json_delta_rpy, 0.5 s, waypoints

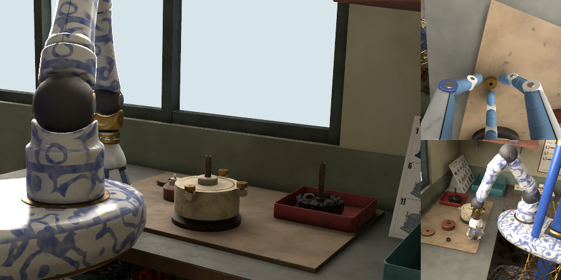R 284 263 34, 0 0 -100, 99 14 0, 35, tips 0 -26 147, 21 13 146, -22 13 146. Base. Camera -406 -1039 473, 60 78 -19, 80 -60 3

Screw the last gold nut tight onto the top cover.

{"arm": {"position": {"x": 0.0, "y": 0.0, "z": -8.0}, "rotation": {"roll": 0.1, "pitch": -0.1, "yaw": 0.0}, "grip": 0.20, "thumb": {"thumb_x": 0.0, "thumb_y": 6.3, "thumb_z": -0.2}, "index": {"index_x": -2.7, "index_y": -3.0, "index_z": 0.9}, "middle": {"middle_x": 3.0, "middle_y": -3.0, "middle_z": 1.0}}, "base": {"forward": -0.1, "left": -0.1, "turn_left": 0.0}}
